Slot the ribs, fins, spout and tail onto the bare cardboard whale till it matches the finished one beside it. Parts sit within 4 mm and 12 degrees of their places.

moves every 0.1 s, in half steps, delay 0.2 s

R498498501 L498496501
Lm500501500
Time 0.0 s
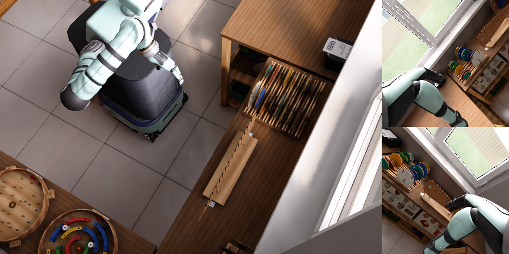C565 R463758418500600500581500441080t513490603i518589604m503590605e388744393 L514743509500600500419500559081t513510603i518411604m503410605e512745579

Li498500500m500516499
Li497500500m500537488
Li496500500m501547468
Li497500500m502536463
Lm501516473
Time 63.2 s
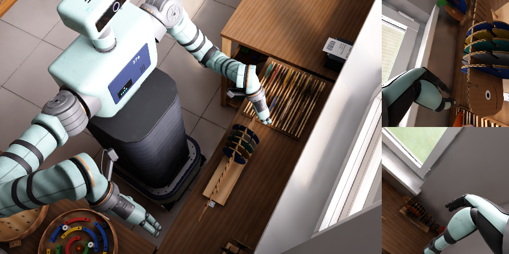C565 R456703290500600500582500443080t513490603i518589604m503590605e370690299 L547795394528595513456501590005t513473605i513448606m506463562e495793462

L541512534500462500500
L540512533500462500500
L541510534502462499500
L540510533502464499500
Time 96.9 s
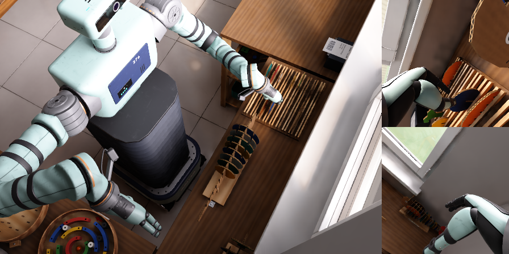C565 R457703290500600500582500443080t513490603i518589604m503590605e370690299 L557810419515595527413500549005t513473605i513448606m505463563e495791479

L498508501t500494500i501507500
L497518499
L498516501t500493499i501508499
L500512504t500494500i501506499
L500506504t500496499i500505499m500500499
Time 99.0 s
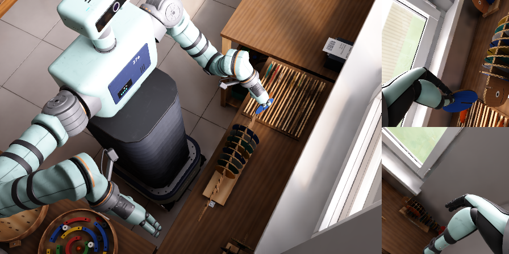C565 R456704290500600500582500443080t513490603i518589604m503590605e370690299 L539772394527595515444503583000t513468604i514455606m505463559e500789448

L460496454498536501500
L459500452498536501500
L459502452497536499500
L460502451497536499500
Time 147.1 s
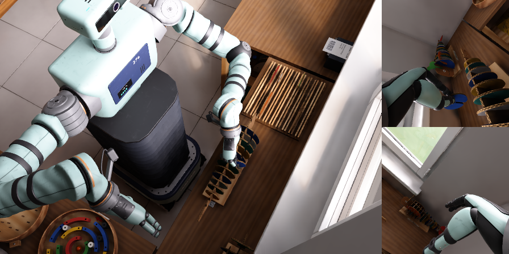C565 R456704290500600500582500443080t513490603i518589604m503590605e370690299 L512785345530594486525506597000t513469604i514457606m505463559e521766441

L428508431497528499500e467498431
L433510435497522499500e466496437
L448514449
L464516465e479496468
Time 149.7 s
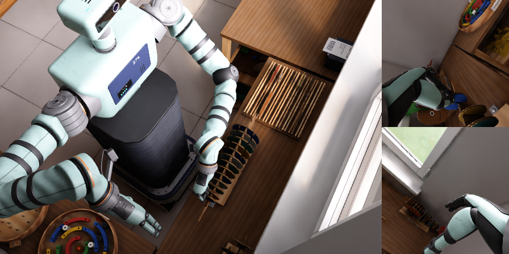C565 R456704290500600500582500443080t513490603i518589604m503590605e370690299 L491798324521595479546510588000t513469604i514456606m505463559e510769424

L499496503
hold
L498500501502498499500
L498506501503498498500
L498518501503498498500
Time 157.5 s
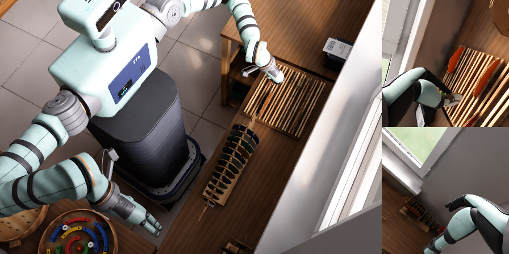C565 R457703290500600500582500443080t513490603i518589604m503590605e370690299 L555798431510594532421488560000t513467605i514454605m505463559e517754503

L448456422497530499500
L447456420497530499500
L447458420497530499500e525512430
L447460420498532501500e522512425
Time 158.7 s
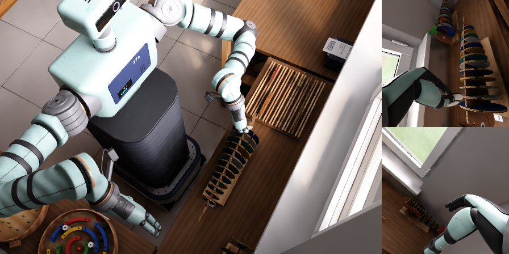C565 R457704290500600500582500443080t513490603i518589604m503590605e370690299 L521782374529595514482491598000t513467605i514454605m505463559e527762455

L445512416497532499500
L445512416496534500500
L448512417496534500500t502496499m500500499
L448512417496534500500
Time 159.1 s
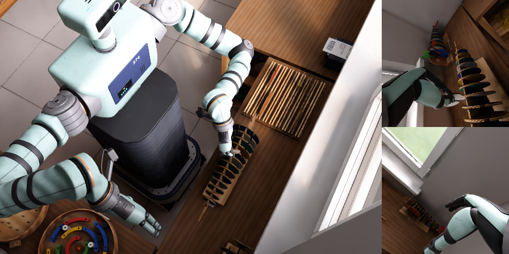C565 R456704290500600500582500443080t513490603i518589604m503590605e370690299 L510785355532595505507492599000t513467605i514454605m505463559e522764439

L448514417496534500500
L448516417496532500500
L450516421497524499500
L454516427497518499500
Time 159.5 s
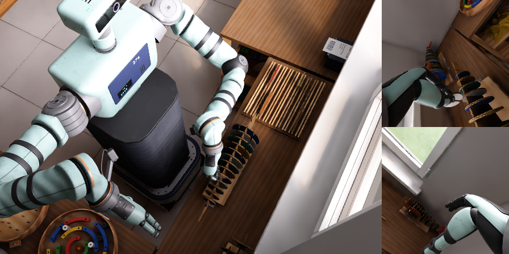C565 R456704290500600500582500443080t513490603i518589604m503590605e370690299 L498788335532595495532494594000t514467605i514454605m506463558e515763423

L464518445
L476518463
L489512481
L498502497497500499500
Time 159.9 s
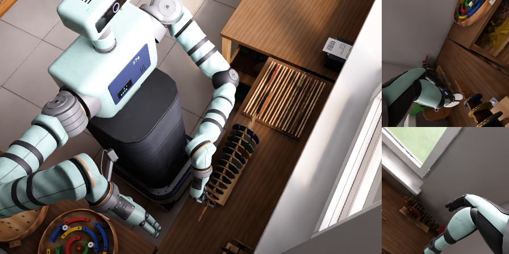C565 R456704290500600500582500443080t513490603i518589604m503590605e370690299 L489793320532594491543494590000t514467605i514454605m506463558e507761412

hold
hold
hold
hold
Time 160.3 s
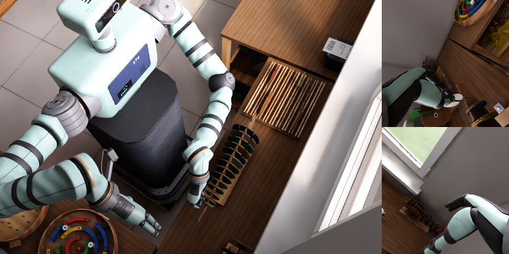C565 R457704290500600500582500443080t513490603i518589604m503590605e370690299 L488794318532594490543495590000t514467605i514454605m506463558e506762412

L500498504
hold
hold
hold
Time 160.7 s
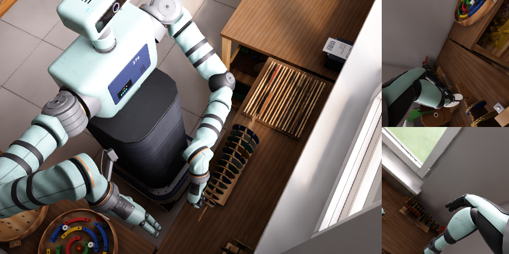C565 R456704290500600500582500443080t513490603i518589604m503590605e370690299 L488794319532594490543495590000t514467605i514454605m506463558e507762412

L501500506497508506500
L502506508494512513500
L501522506495508512500
L500532504500504507500
L499522503
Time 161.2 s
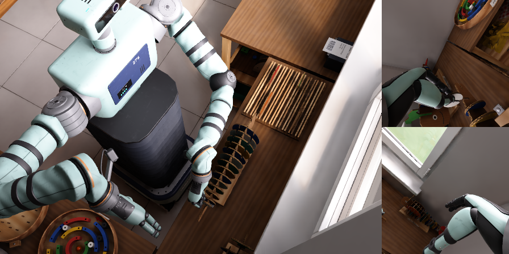C565 R456704290500600500582500443080t513490603i518589604m503590605e370690299 L488796319526596486547500588000t514467605i514454605m506463558e507764415

hold
hold
hold
L498500504
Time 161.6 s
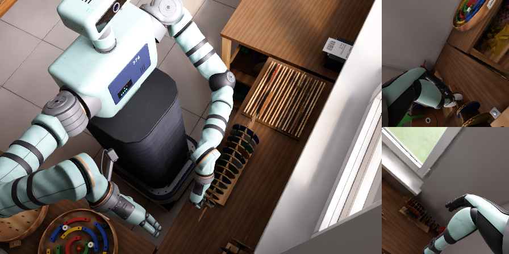C565 R456704290500600500582500443080t513490603i518589604m503590605e370690299 L488800319524596486548500587000t514467605i514454605m506463558e507765415

L498506504501498497500
L498514504
L498522504498500497500
L498530504
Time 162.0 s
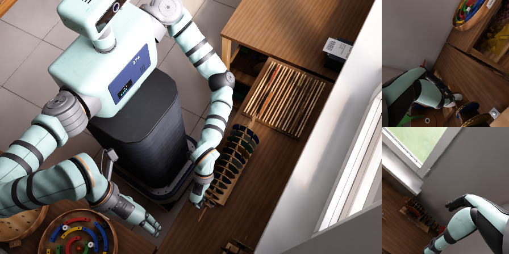C565 R456704290500600500582500443080t513490603i518589604m503590605e370690299 L488802319525596487548500588000t514467605i514454605m506463558e506766415

L499530503t500497499
L501516502
hold
hold
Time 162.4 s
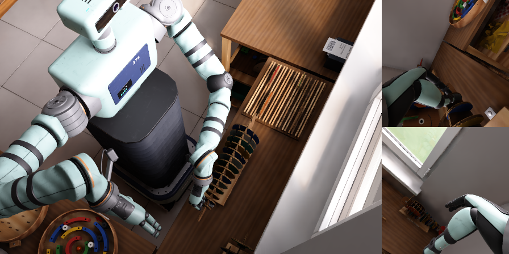C565 R456704290500600500582500443080t513490603i518589604m503590605e370690299 L488808319526596486548500588000t513467604i514454605m506463558e504768416

hold
L499498503t500498500i500502500
Lt500499500i500500501
Lt500501500i500499500
L499492503t500502500i500498499
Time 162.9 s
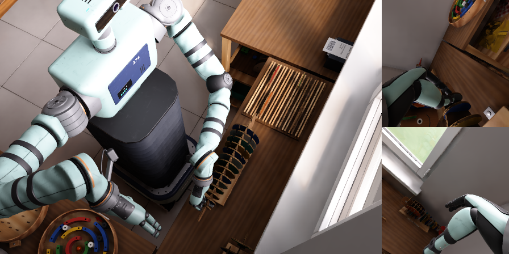C565 R456704290500600500582500443080t513490603i518589604m503590605e370690299 L488808319526596486548500588000t513468605i514454606m506463558e504768416

L499480503t500503500i500498499
L499466503t500503500i500496499
L505446509t500504500i499495500
L514434517499498498500m500500502
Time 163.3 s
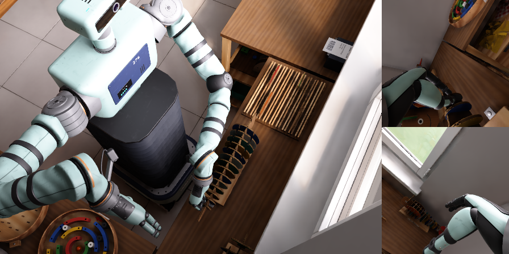C565 R456704290500600500582500443080t513490603i518589604m503590605e370690299 L488806319526596486548500588000t513470605i514452606m506463558e505767416

L538452538499492498500
L561476557500484500500e534510552
L569492564500474500500m500500502
L569498564500466500500
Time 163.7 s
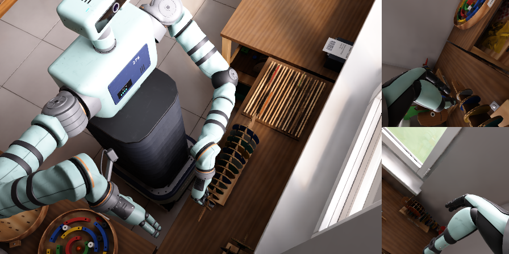C565 R456704290500600500582500443080t513490603i518589604m503590605e370690299 L494796325528595487544500590005t513473605i513448606m506463560e512766422

L566502563500464500500
L565502562500464500500m500500501
L565502562500462500500
L567502561502462499500
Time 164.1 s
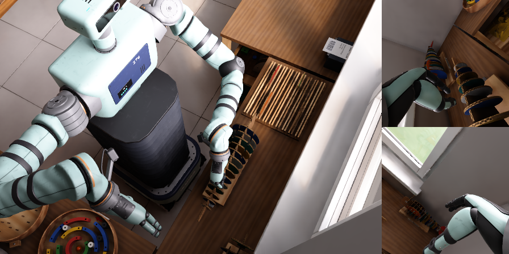C565 R456704290500600500582500443080t513490603i518589604m503590605e370690299 L509796339530595493521501598005t513473605i513448606m506463561e517769436

L568506562502464499500
L568508562500464500500
L565510562500464500500
L565510562502462499500
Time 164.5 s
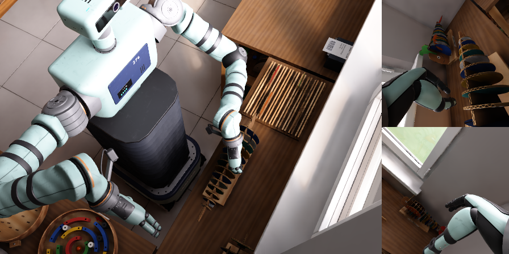C565 R456704290500600500582500443080t513490603i518589604m503590605e370690299 L524797352530595502493500600005t513473605i513448606m506463562e519772447

L565510562502462499500
L567510561499464498500
L568512562499464498500
L566512563502464499500
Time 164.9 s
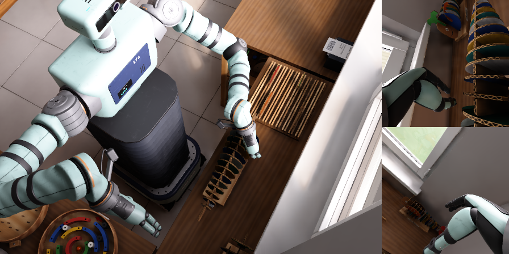C565 R456704290500600500582500443080t513490603i518589604m503590605e370690299 L538800366528595510465500594005t513473605i513448606m506463562e519773457

L567512561502464499500
L567512561500462500500
L567512561499462498500
L568514562501464497500
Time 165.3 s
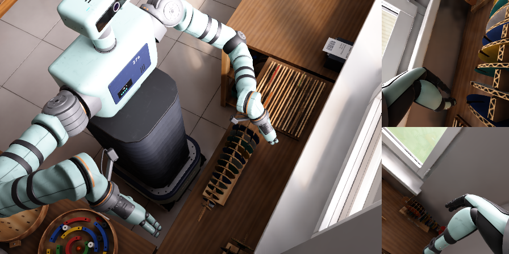C565 R456703290500600500582500443080t513490603i518589604m503590605e370690299 L553803380524595518441500580005t513473605i513448606m506463562e519774464

L568518562502464499500
L565524562500464500500
L564530560499470498500
L560532556499478498500
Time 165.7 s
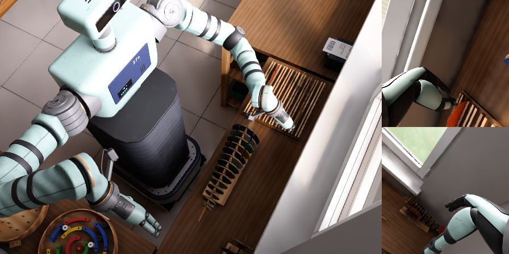C565 R456703290500600500582500443080t513490603i518589604m503590605e370690299 L568808393518595524420500561005t513473605i513448606m506463562e519774468

L547532545501488497500
L532528532
L516516516500500500500
hold
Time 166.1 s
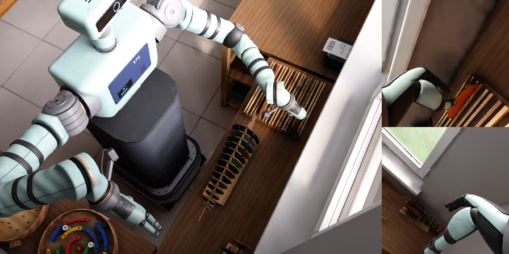C565 R457703290500600500582500443080t513490603i518589604m503590605e370690299 L580815404516595527413501549005t513473605i513448606m506463562e519773471

L498496501
hold
hold
hold
hold
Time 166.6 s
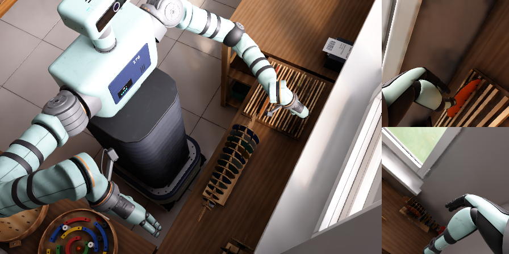C565 R457703290500600500582500443080t513490603i518589604m503590605e370690299 L581817405515595526413500549005t513473605i513448606m506463562e519773471

L498498501
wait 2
L496506498t500496500i500504500
L495516496500498500500t500494500i501506500
L499518498t500494500i501507500
L501514502t500494499i501507499
Lt500494500
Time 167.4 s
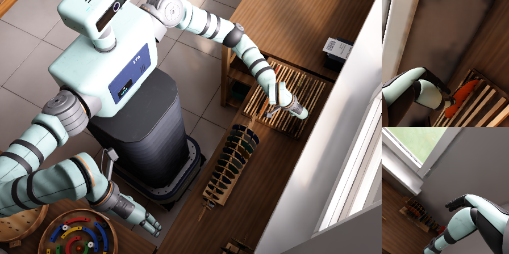C565 R457703290500600500582500443080t513490603i518589604m503590605e370690299 L581819405515595527412500548000t513470605i514452606m506463562e518774470

L498498504t500496498i500505498
L499484503m500500498e508490502
L499466503m500500497
L496444500i501504499
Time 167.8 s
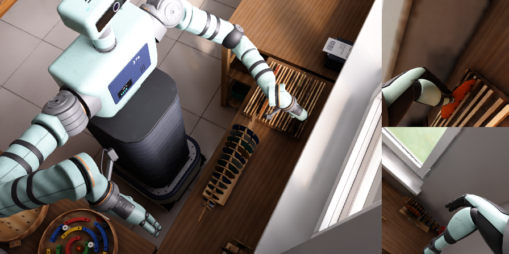C565 R456704290500600500582500443080t513490603i518589604m503590605e370690299 L581820405515595527412500548000t513467605i514454606m506463562e519773470

L491430496
L467430480
L444436463501500497500
L430446455
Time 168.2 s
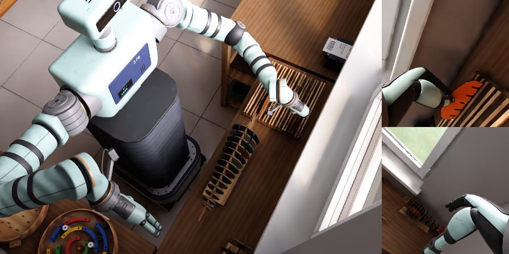C565 R457703290500600500582500443080t513490603i518589604m503590605e370690299 L580808404515595527412501548000t513468604i514455606m506463559e520772470

L423454450501498497500
L422456448498498497500e486520448
L422456448498500497500e481518444
L423458450501500497500e474522434
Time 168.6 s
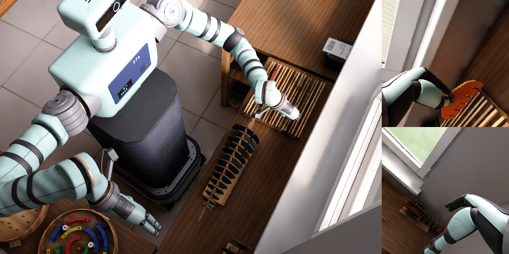C565 R456704290500600500582500443080t513490603i518589604m503590605e370690299 L564797393517595527412503548000t513468604i514455606m506463559e517776461

L423458450501498497500e466522425
L423458450500498496500e459522420
L423456450e450518418
L424462452498498497500e445516421
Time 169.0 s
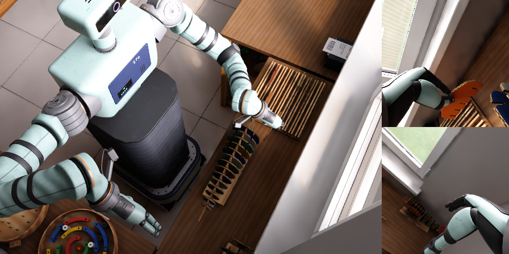C565 R456704290500600500582500443080t513490603i518589604m503590605e370690299 L548788381520595526412506547000t513468604i514455606m506463559e510781446

L428470456498498497500e446510430
L443482466
L458494476t501497500m500500499
L477500488
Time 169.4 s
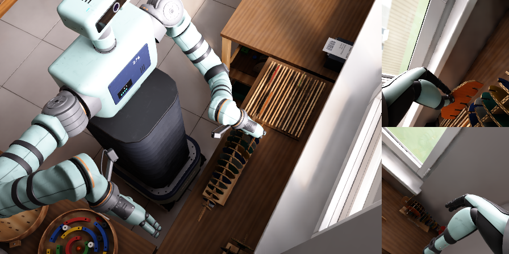C565 R456704290500600500582500443080t513490603i518589604m503590605e370690299 L532781370522594525412508546000t513468604i514455606m506463559e499783431

hold
hold
hold
hold
